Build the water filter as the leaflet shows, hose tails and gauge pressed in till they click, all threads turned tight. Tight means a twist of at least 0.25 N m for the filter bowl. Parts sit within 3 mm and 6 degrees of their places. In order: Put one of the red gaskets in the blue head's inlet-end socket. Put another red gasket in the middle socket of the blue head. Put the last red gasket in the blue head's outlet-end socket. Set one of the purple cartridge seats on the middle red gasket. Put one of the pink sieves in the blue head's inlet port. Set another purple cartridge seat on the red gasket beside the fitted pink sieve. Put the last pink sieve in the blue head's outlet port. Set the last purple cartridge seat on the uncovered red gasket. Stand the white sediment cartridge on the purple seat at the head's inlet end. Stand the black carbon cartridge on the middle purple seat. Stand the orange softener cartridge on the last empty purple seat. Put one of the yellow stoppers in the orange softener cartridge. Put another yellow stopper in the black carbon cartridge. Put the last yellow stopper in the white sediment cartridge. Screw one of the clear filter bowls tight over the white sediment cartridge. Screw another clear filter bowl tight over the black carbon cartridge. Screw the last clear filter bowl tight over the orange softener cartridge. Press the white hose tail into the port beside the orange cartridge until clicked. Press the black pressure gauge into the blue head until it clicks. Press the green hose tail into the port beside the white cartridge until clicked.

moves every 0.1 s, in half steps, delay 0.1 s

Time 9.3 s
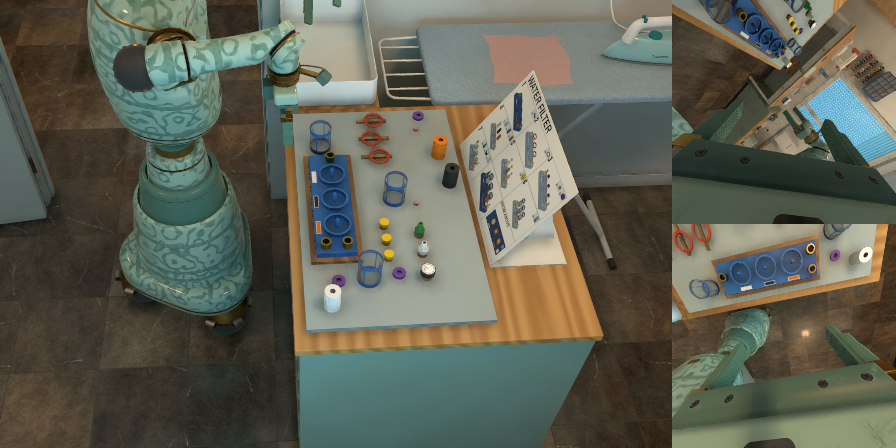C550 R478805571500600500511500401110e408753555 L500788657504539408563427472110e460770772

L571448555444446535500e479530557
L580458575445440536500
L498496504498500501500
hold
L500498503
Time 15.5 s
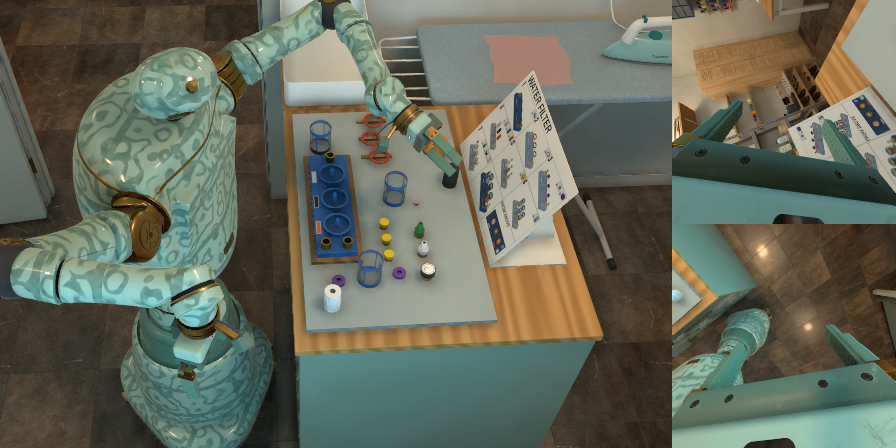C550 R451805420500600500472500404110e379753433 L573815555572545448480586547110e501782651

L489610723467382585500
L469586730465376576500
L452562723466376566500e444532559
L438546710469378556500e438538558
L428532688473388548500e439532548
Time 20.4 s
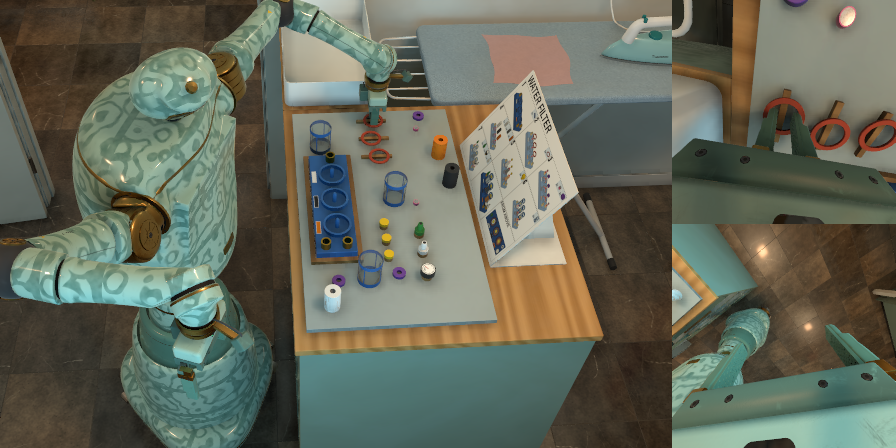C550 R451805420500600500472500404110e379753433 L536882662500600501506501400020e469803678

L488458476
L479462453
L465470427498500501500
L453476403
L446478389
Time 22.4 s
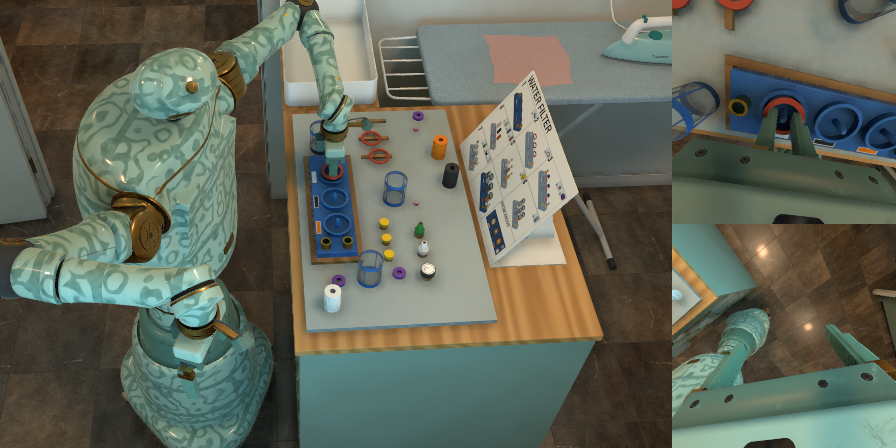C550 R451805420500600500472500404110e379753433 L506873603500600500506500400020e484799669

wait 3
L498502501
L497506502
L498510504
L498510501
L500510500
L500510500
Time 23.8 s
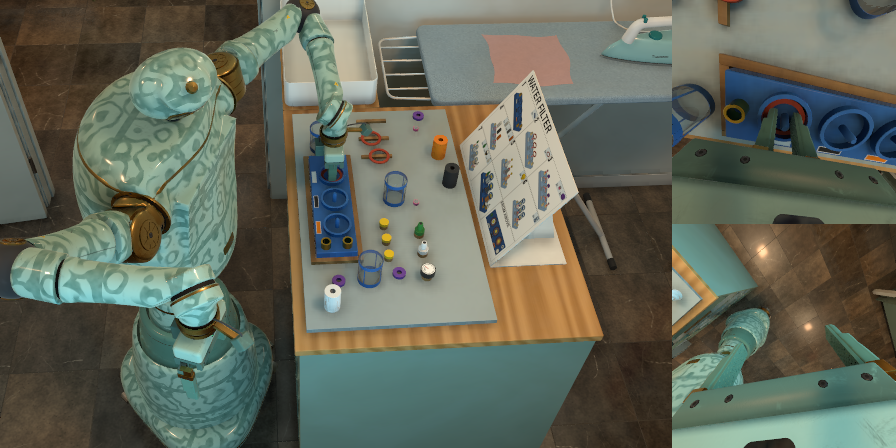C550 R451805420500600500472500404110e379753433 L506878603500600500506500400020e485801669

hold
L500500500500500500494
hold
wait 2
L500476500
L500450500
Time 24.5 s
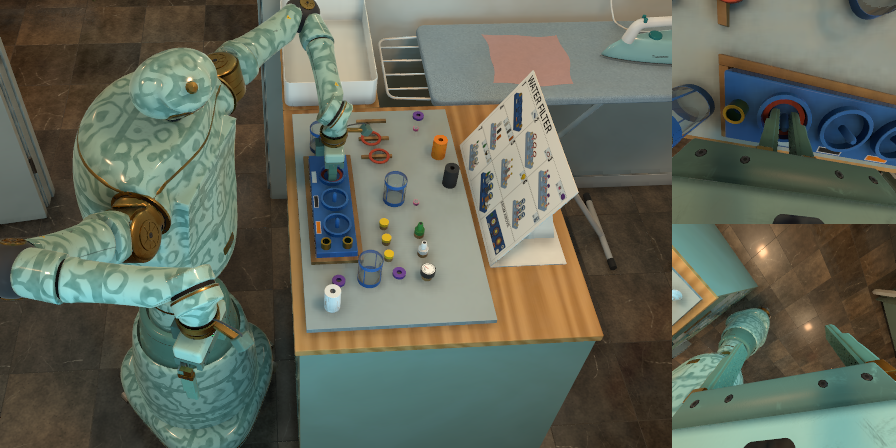C550 R451805420500600500472500404110e379753433 L506878603500600500506500400014e485800669

L503424505
L509412513
L519428531
L533456550
L548494574
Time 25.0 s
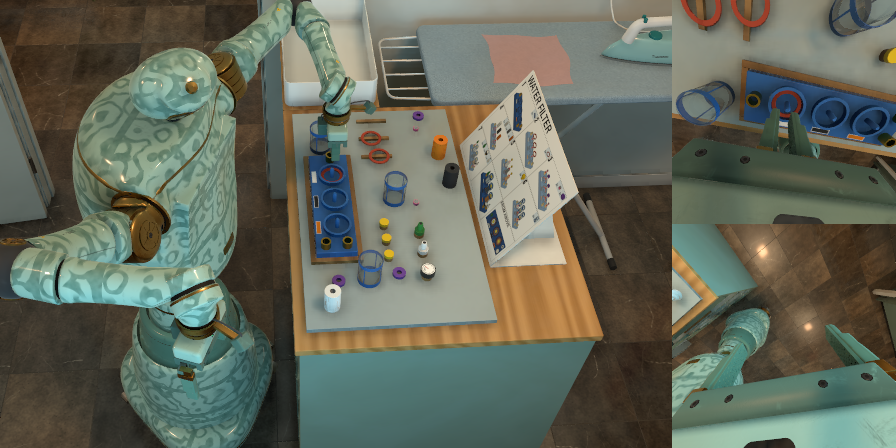C550 R450805420500600500472500404110e379753433 L509859608500600499506499400014e477798674

L561520594
L568536606
L568542606
L563542600
L557544587
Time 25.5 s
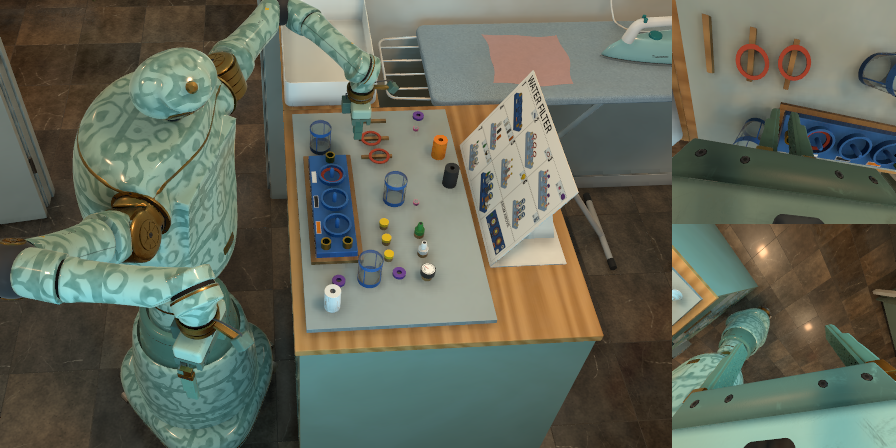C550 R450805420500600500472500404110e379753433 L526866632500600499506499400014e470802678

L539550563
L525556539
L513546518
L503530505
L498516501
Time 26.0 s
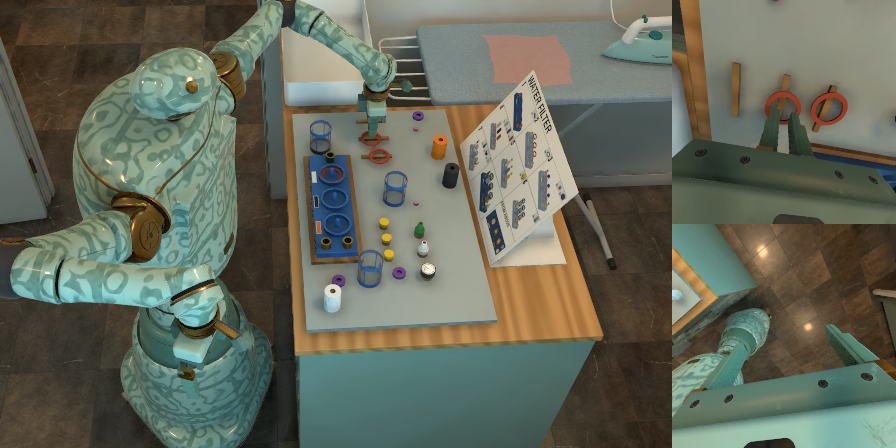C550 R451805420500600500472500404110e379753433 L534878644500600499506499400014e472802676

L498508501
L500502500
hold
hold
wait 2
L499510498
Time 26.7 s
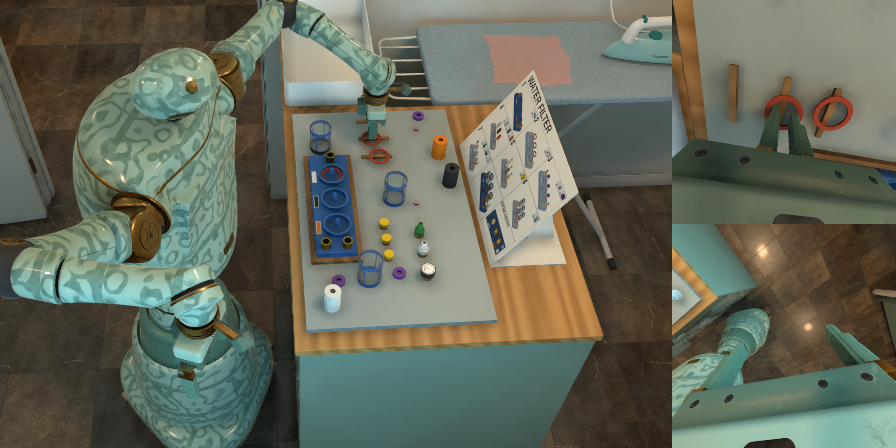C550 R451805420500600500472500404110e379753433 L534879644500600499506499400014e472803676

L497520500
L498518501
L500510500
hold
L498500501500500500509
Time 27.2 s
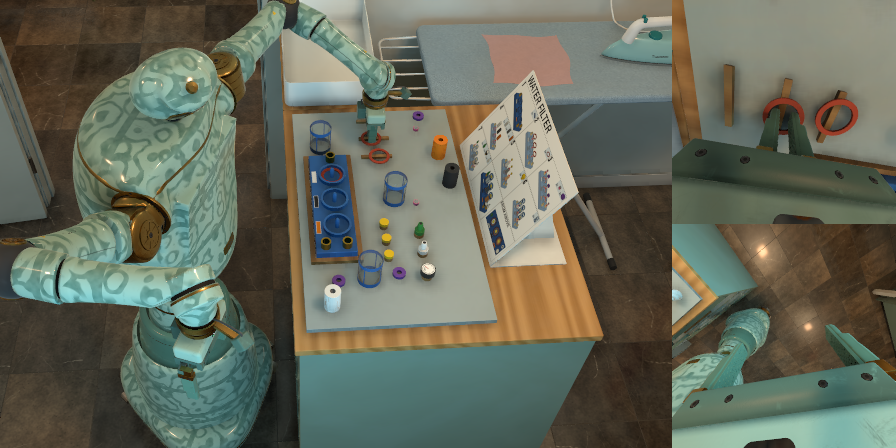C550 R451805420500600500472500404110e379753433 L534883644500600500506500400014e473803676

L498500501
hold
hold
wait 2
L499480498
L497462492
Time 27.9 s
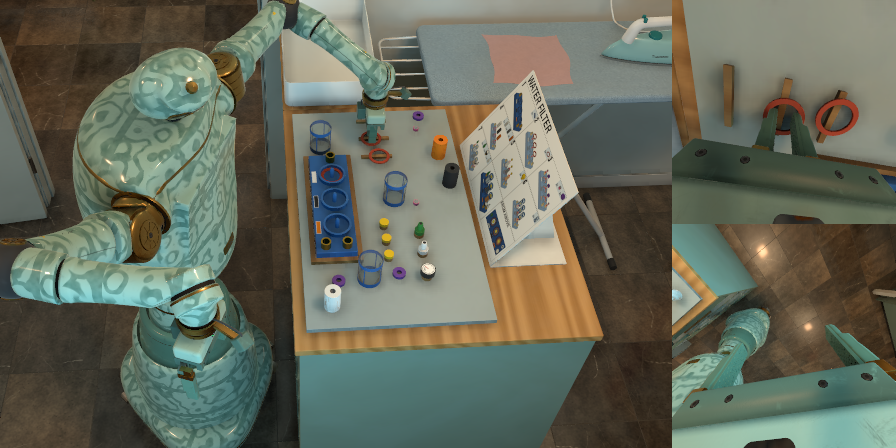C550 R451805420500600500472500404110e379753433 L534883644500600500506500400020e473803676

L489458474
L481464452
L469470422
L459476397e528486488
L454478383e544480479
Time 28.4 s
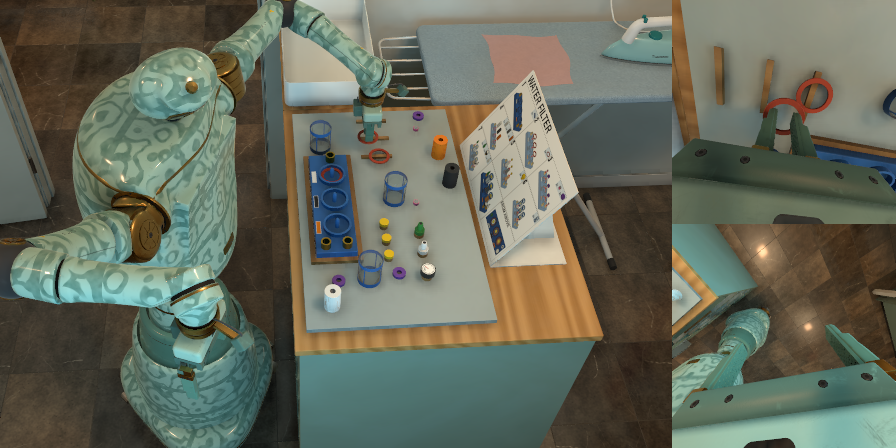C550 R451805420500600500472500404110e379753433 L528873631500600500506500400020e474801675

L453478381500500500500e555478471
L452478380e564474462
L453478381
L452478384
L454480393
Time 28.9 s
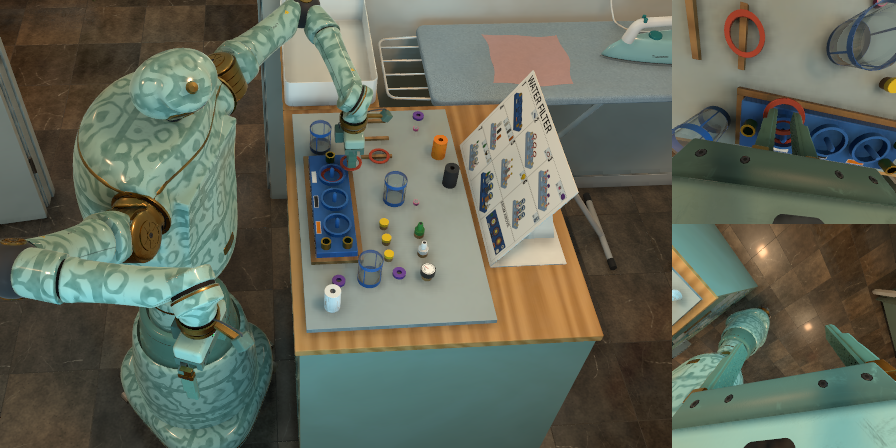C550 R451805420500600500472500404110e379753433 L516867600501600501506501400020e491794664

L462488412
L473500434
L483520458
L491536480
L497536492
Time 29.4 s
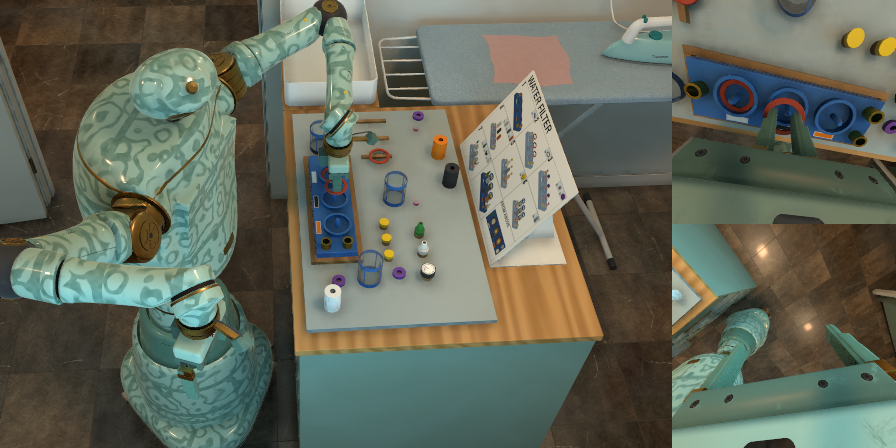C550 R451805420500600500472500404110e379753433 L508868583500600501506501400020e503792651

L499524498
L500512500
L500506500
hold
hold
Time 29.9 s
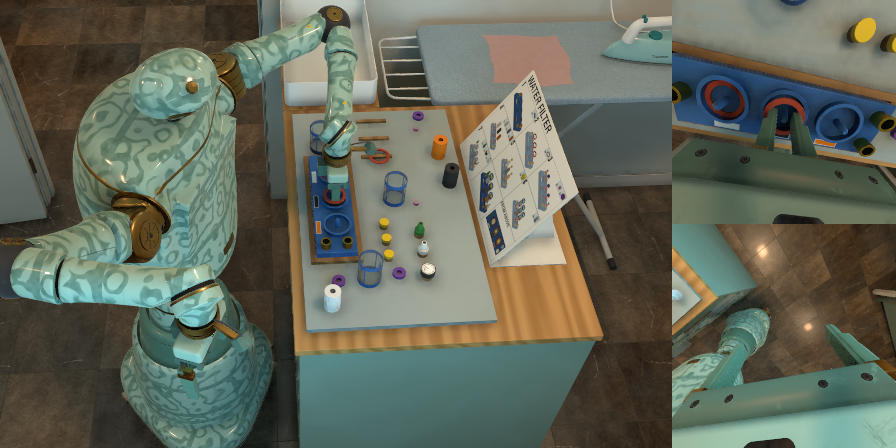C550 R450805420500600500472500404110e379753433 L508873582500600500506500400020e503794650

L500500500
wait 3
L498502501
L498506501
L500510500
L500510500
L500510500
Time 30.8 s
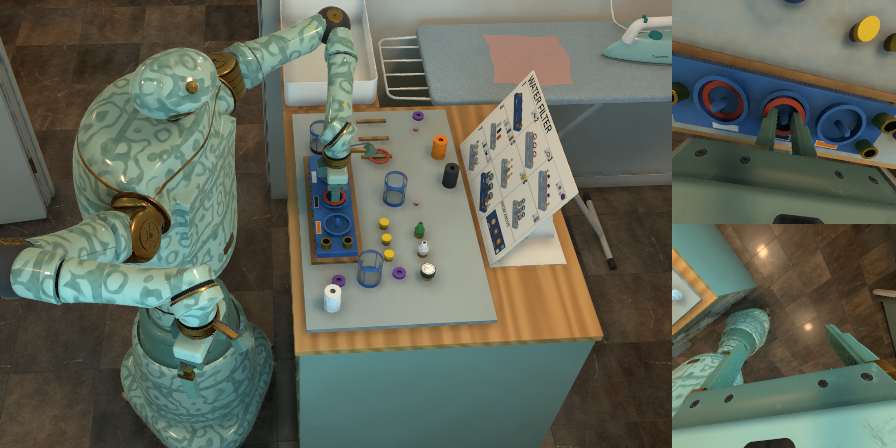C550 R451805420500600500472500404110e379753433 L508875582500600500506500400020e504795650

L498510501
L498512501
L500510500
L500506500
hold
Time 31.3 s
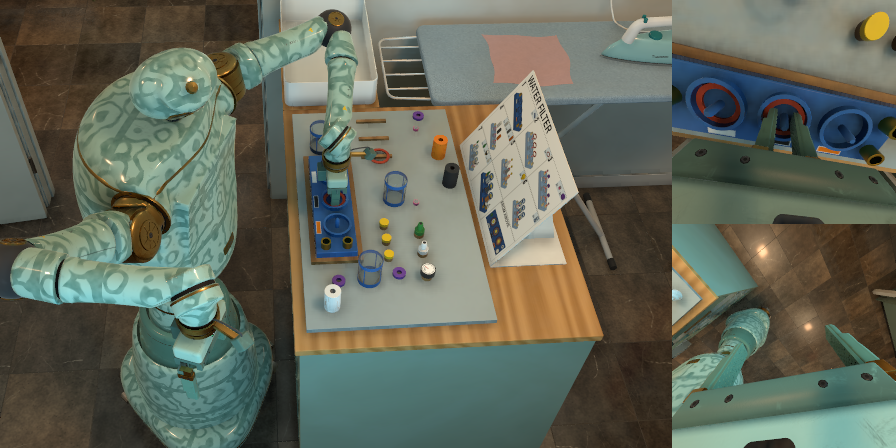C550 R451805420500600500472500404110e379753433 L508878582500600500506500400020e504797650

hold
L500500500500500500494
hold
L500500500500500500494
hold
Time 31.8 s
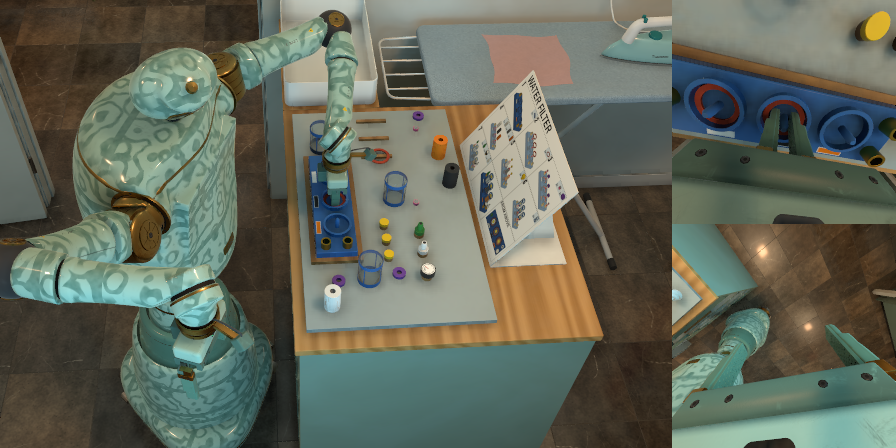C550 R451805420500600500472500404110e379753433 L508878582500600500506500400014e504797650

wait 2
L498480501
L500458500
L502432503
L506422508
L515434524
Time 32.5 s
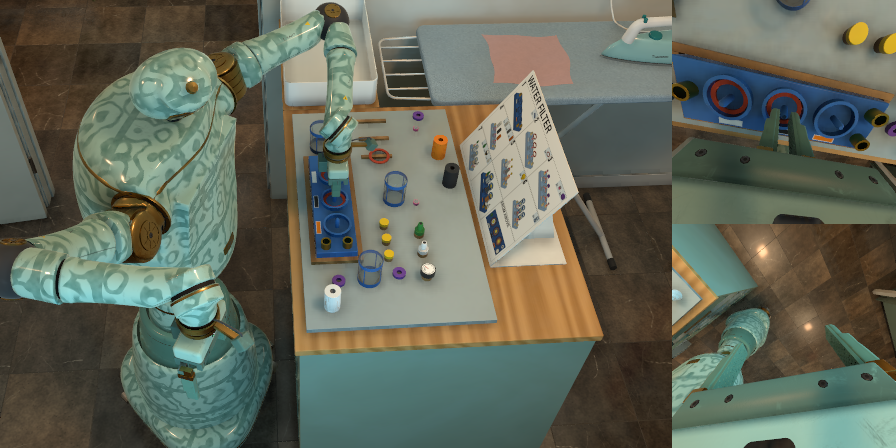C550 R451805420500600500472500404110e379753433 L508865583500600500506500400014e501791652

L525458539
L541488562
L554512580
L560528592
L565534599
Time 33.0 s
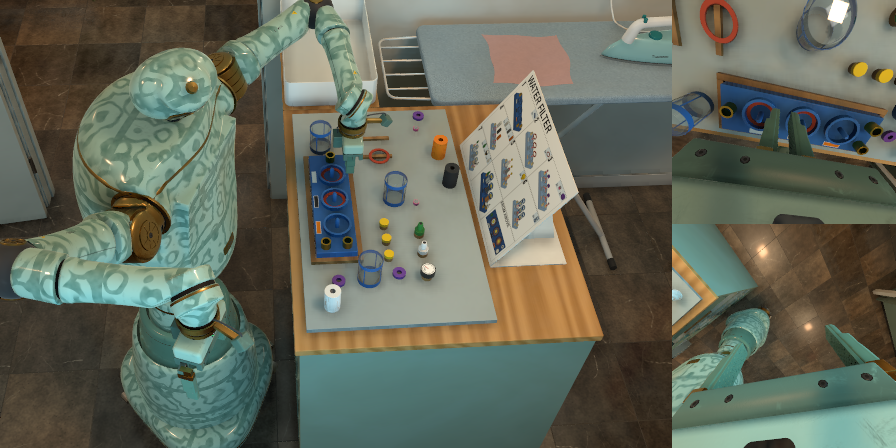C550 R451805420500600500472500404110e379753433 L520863599500600500506500400014e491794664

L564536601
L564536601
L558534589
L549532573
L533536550
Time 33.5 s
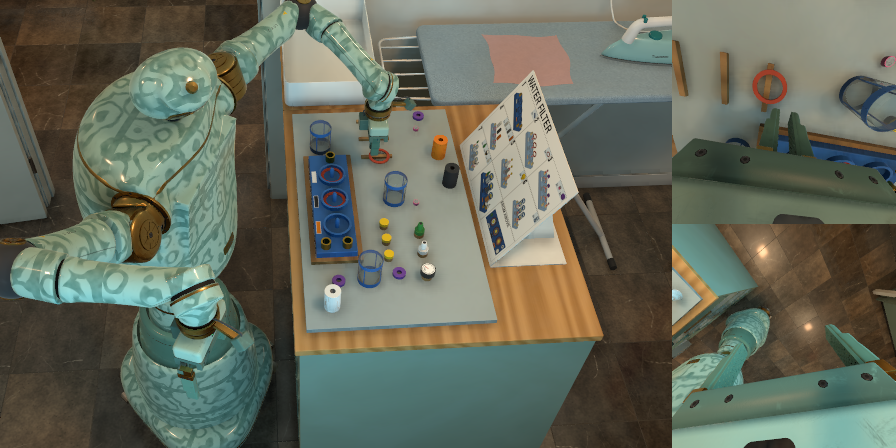C550 R451805420500600500472500404110e379753433 L536872623500600499506499400014e484799670

L519538531e503504498
L509532513e507502495
L502522503e505502497
L500512500e502502499
L499504498
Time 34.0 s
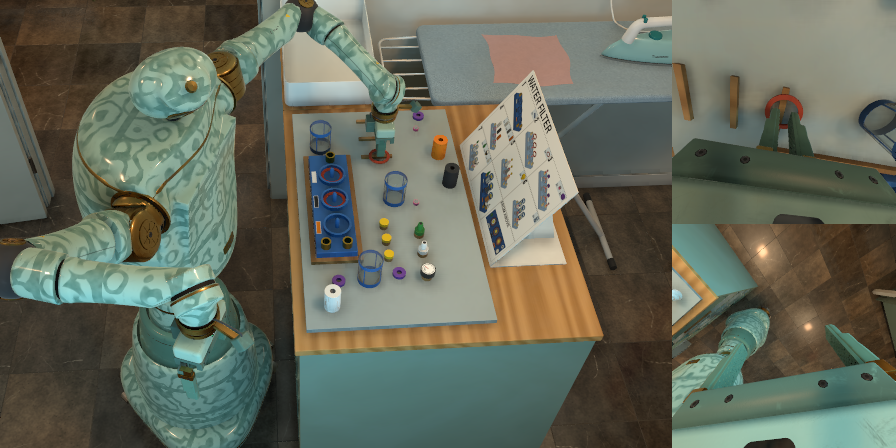C550 R451805420500600500472500404110e379753433 L539879627500600500506500400014e485800669

L500502500
hold
hold
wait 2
L497508500
L497518500
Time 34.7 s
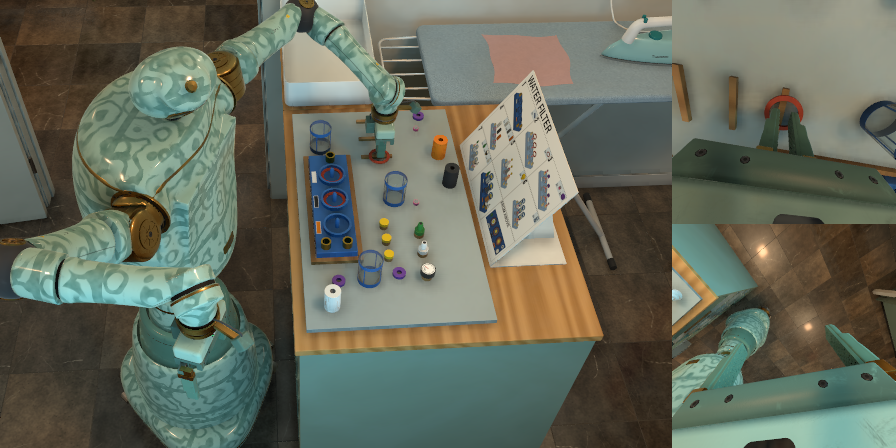C550 R451805420500600500472500404110e379753433 L539880627500600500506500400014e485800669

L498518501
L500510500
L500504500
L500500500499500498509
hold
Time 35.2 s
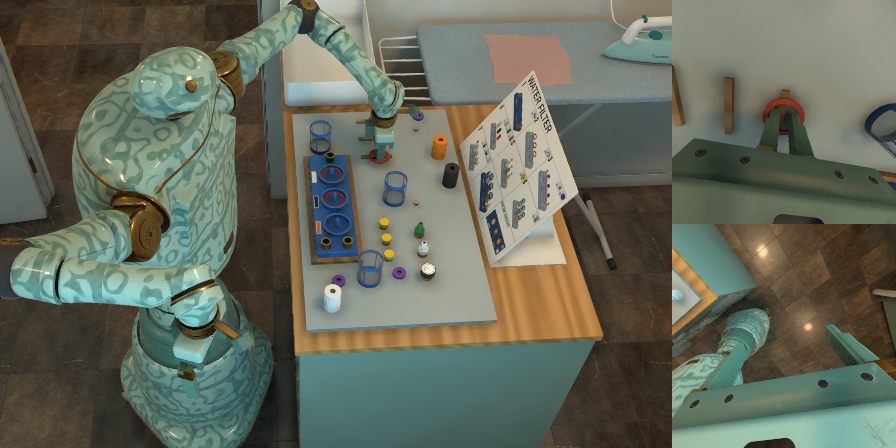C550 R450805420500600500472500404110e379753433 L539883627500600500506500400014e485801669

hold
hold
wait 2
L499480498
L494462492
L488456472
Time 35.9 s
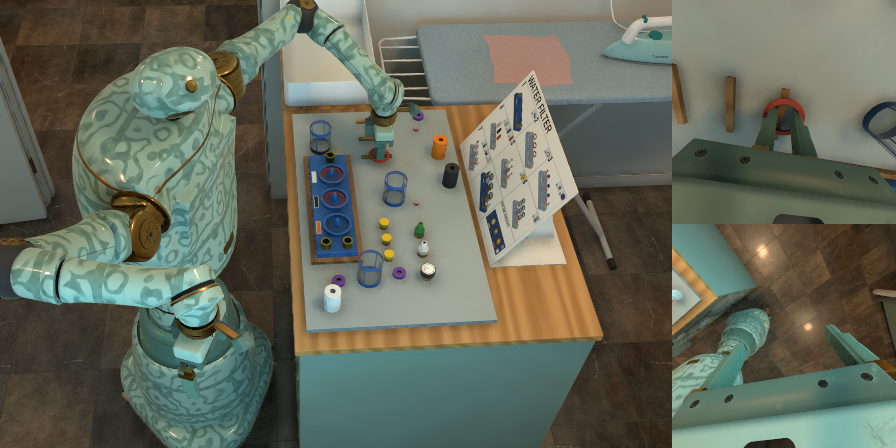C550 R451805420500600500472500404110e379753433 L538879626501600499506499400020e484800670

L477464447
L466472417
L455478392e543478467
L449478379501498502500
L448476378
